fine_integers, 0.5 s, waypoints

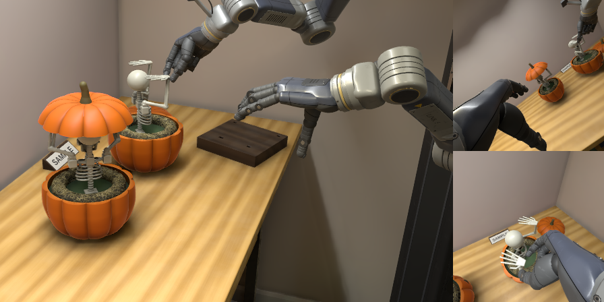R 478 -352 253, 54 23 -81, 13 -97 -20, 17, tips 15 24 124, 15 69 125, 7 43 66, -10 41 58, -22 41 54. L 430 140 317, 32 -29 -90, -67 60 -43, 96, tips 15 12 123, 21 -106 124, 4 -106 125, -13 -107 122, -28 -104 102. Base. Camera 856 1024 737, -33 -84 -43, -94 33 6
47751,-35209,25265,-27856,-966,-8496,1736,1524,2373,12433,1489,6870,12549,672,4348,6552,-980,4102,5821,-2168,4055,5371,42952,14012,31681,-11749,26464,-6037,9600,1503,1198,12309,2111,-10566,12424,401,-10619,12530,-1255,-10691,12154,-2815,-10436,10223,0,0,0

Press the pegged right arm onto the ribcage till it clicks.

51707,-33271,27570,-28657,-1002,-7059,2131,1533,2098,12430,1470,7233,12532,620,4360,7307,-978,4009,6575,-2131,3926,5794,42999,14009,31667,-11750,26465,-6035,9600,1501,1197,12309,2112,-10565,12424,401,-10618,12530,-1257,-10691,12154,-2816,-10436,10223,-1,2,0
